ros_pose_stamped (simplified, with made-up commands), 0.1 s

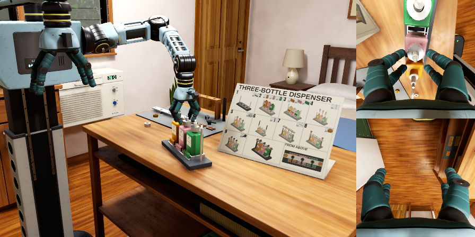R 555 -125 383, 0 0 -100, 0 100 0, 112, tips 19 -66 131, 19 66 131, -19 66 131, -19 -66 131. L 418 410 148, 0 0 -100, -25 -97 0, 39, tips 19 28 131, 19 -27 131, -19 -27 131, -19 27 131. Base. Camera 1315 -444 548, -70 64 -31, 67 74 1
right_pose: {position: {x: 0.5553, y: -0.1251, z: 0.3826}, orientation: {x: -0.001, y: -1.000, z: 0.001, w: 0.000}}
right_gripper: {position: 0.1117}
right_thumb: {thumb_x: 0.0186, thumb_y: -0.0659, thumb_z: 0.1312}
right_index: {index_x: 0.0186, index_y: 0.0657, index_z: 0.1312}
right_middle: {middle_x: -0.0186, middle_y: 0.0657, middle_z: 0.1312}
right_ring: {ring_x: -0.0186, ring_y: -0.0657, ring_z: 0.1312}
left_pose: {position: {x: 0.4175, y: 0.4098, z: 0.1479}, orientation: {x: -0.992, y: 0.128, z: -0.001, w: 0.001}}
left_gripper: {position: 0.0389}
left_thumb: {thumb_x: 0.0189, thumb_y: 0.0276, thumb_z: 0.1312}
left_index: {index_x: 0.0186, index_y: -0.0275, index_z: 0.1311}
left_middle: {middle_x: -0.0186, middle_y: -0.0271, middle_z: 0.1313}
left_ring: {ring_x: -0.0186, ring_y: 0.0272, ring_z: 0.1315}
base: {forward: 0.0000, left: 0.0000, turn_left: 0.000}

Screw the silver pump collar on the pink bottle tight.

right_pose: {position: {x: 0.5552, y: -0.1251, z: 0.3826}, orientation: {x: -0.001, y: -1.000, z: 0.001, w: 0.001}}
left_pose: {position: {x: 0.4182, y: 0.3982, z: 0.1479}, orientation: {x: -0.985, y: -0.172, z: 0.001, w: 0.001}}
left_gripper: {position: 0.0393}
left_index: {index_x: 0.0186, index_y: -0.0277, index_z: 0.1310}
left_middle: {middle_x: -0.0186, middle_y: -0.0271, middle_z: 0.1306}
left_ring: {ring_x: -0.0186, ring_y: 0.0271, ring_z: 0.1315}
base: {forward: 0.0001, left: 0.0001, turn_left: 0.000}
